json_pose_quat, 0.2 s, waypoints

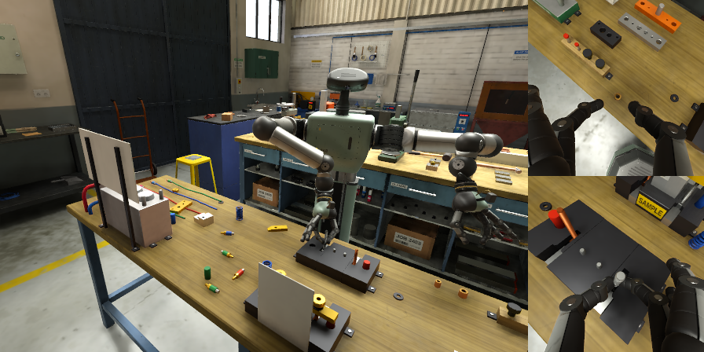R 533 49 71, 63 21 -75, 46 -87 14, 3, tips 0 -10 144, 23 78 145, 0 10 146, -23 83 143. L 524 495 190, 53 21 -82, 37 -93 0, 35, tips 0 27 145, 23 -102 129, 0 -26 146, -23 -102 129. Base. Camera 1442 155 655, -87 -35 -35, -38 93 2
{"right": {"position": [0.533, 0.049, 0.071], "rotation": [0.019, -0.901, -0.250, -0.353], "gripper": 0.003, "thumb": [0.000, -0.010, 0.144], "index": [0.023, 0.078, 0.145], "middle": [0.000, 0.010, 0.146], "ring": [-0.023, 0.083, 0.143]}, "left": {"position": [0.524, 0.495, 0.190], "rotation": [0.056, -0.938, -0.177, -0.294], "gripper": 0.035, "thumb": [0.000, 0.027, 0.145], "index": [0.023, -0.102, 0.129], "middle": [0.000, -0.026, 0.146], "ring": [-0.023, -0.102, 0.129]}, "base": [0.000, 0.000, 0.000]}

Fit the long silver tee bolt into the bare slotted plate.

{"right": {"position": [0.550, 0.045, 0.073], "rotation": [0.015, -0.897, -0.250, -0.364], "gripper": 0.000, "thumb": [0.000, 0.008, 0.134], "middle": [0.000, -0.018, 0.129], "ring": [-0.023, 0.082, 0.144]}, "left": {"rotation": [0.059, -0.937, -0.179, -0.294], "gripper": 0.036, "thumb": [0.000, 0.028, 0.145], "index": [0.023, -0.102, 0.130], "ring": [-0.023, -0.102, 0.130]}, "base": [0.000, 0.000, -0.001]}
